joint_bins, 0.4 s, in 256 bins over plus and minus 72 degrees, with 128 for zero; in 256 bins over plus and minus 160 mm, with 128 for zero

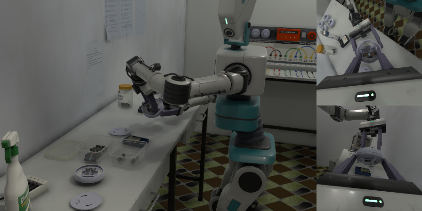R joints 27 33 -63 113 -2 6 -148, 414 107 124, 36 92 15, 91 -38 17, 102. L joints 93 58 -86 106 123 -73 90, 418 130 154, -10 -60 -80, -72 60 -36, 58. Torso joints 368. Base. Camera 0 1657 648, 23 -92 -30, -97 -25 2

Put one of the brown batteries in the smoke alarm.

128 128 128 128 128 128 128 183 127 132 129 130 128 130 127 73 128 128 128 128
